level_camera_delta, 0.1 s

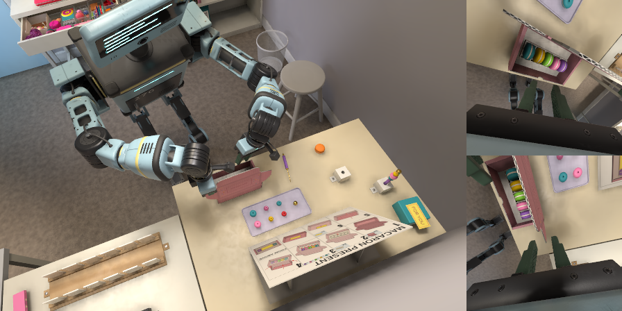R -130 823 335, 3 100 2, 33 1 -94, 28. L -18 863 459, -37 92 -8, -75 -35 -55, 28. Base. Camera 1752, -5 87 48, 100 6 0

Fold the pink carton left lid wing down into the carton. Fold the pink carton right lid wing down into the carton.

R506501501500497501500 L509496498497518494500 B500500500
